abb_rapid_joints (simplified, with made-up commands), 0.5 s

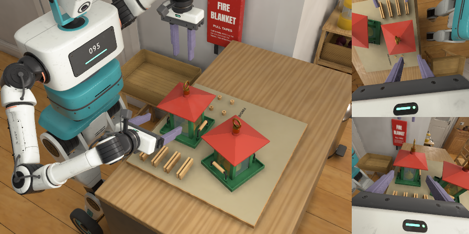R joints 46 35 -30 100 -73 80 -48, 454 -38 1035, -7 90 -44, 100 8 0, 108. L joints 129 39 -94 99 -56 105 -22, 392 169 1160, 0 0 -100, -100 -8 0, 45. Torso joints 346. Base. Camera 1001 -635 1878, -45 54 -71, 80 60 -5
T_ROB_R: MoveAbsJ [46.3,35.1,-30.5,99.8,-73.2,79.6,-47.9], v10, fine, tool0;
T_ROB_R: g_MoveTo 107.8;
T_ROB_L: MoveAbsJ [128.9,38.5,-93.9,98.7,-56.3,104.9,-21.9], v10, fine, tool0;
T_ROB_L: g_MoveTo 45.5;
Set_torso [346.5];
Set_base [0.0,0.0,0.0];

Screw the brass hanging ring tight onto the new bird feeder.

Stop;
